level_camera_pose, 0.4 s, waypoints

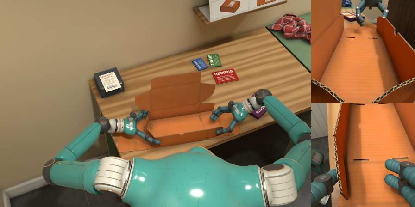R 245 1315 973, -78 61 -14, -18 -1 98, 60, tips 0 -40 145, 12 38 147, -12 38 146. L -28 1308 959, 95 28 15, 16 1 -99, 126, tips 0 83 141, 12 -87 137, -12 -87 138. Base. Camera 1364, -2 77 64, 100 2 0
R561829493422561486482499598060t500500500i500500500m500500500 L493827490595528515516501401126t500500500i500500500m500500500 B500500500

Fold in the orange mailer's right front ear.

R559829498422561486482499598060i500500501m500500501 Lt500490504i500505504m500508504
